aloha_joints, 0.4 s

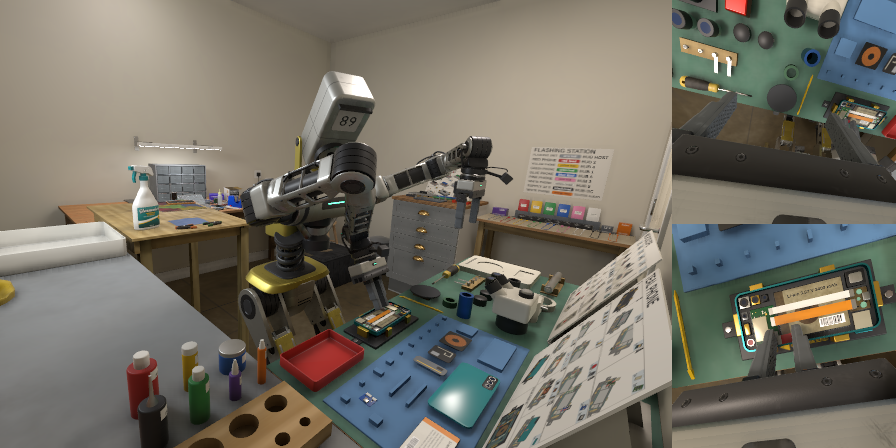R joints 115 0 -121 134 -116 73 -38, 306 -17 39, 50 -2 -87, -4 -100 0, 20. L joints 124 49 -100 99 -66 102 -129, 419 228 257, 0 0 -100, 0 -100 0, 110. Torso joints 336. Base. Camera 707 -707 430, -63 75 -22, 76 65 6
[2.160, 0.852, -1.752, 1.727, -1.147, 1.774, -2.257, 1.00, 2.000, -0.008, -2.108, 2.337, -2.016, 1.275, -0.665, 0.18, 0.336, 0.000, 0.000, 0.000]

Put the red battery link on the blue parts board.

[2.160, 0.852, -1.751, 1.727, -1.147, 1.774, -2.257, 1.00, 2.005, -0.003, -2.102, 2.338, -2.005, 1.273, -0.674, 0.16, 0.336, 0.000, 0.000, 0.000]
